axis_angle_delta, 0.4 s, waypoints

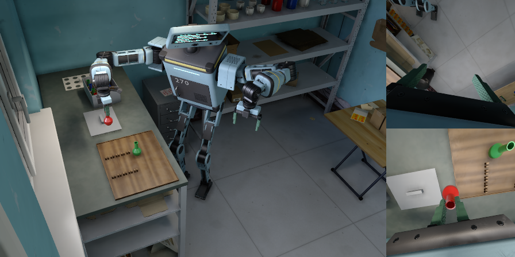R 560 -292 198, 0 0 -100, 60 80 1, 22. L 378 456 262, 0 0 -100, 0 100 0, 110. Base. Camera 1763 779 1376, -70 -32 -64, -43 90 3

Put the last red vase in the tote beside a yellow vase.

right position: -12.0 -8.4 0.6; rotation: -0.46 0.89 0.01 0.5; gripper: 0.0
left position: 0.0 0.0 0.0
base: 0.0 0.0 0.0
